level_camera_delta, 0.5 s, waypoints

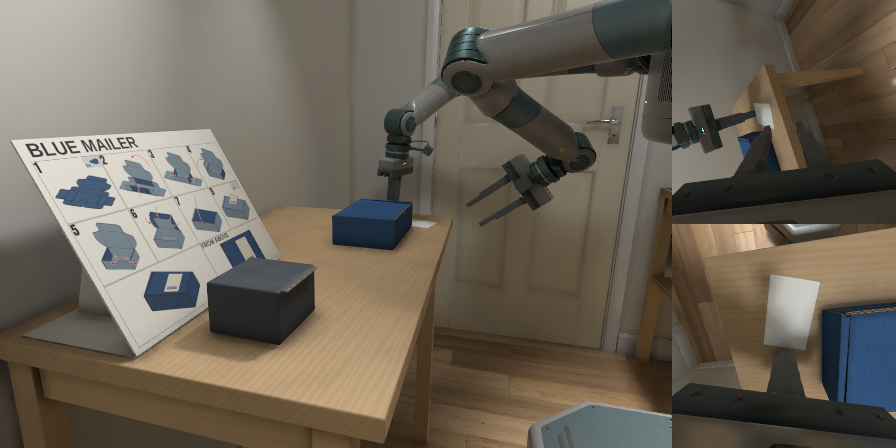R 157 282 1260, -6 100 5, -56 0 -83, 0. L 361 244 1126, -65 62 44, 51 79 -35, 46. Base. Camera 1055, 0 24 97, 100 0 0

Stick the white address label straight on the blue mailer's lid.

R508503496500500499500 L500500500 B500500500
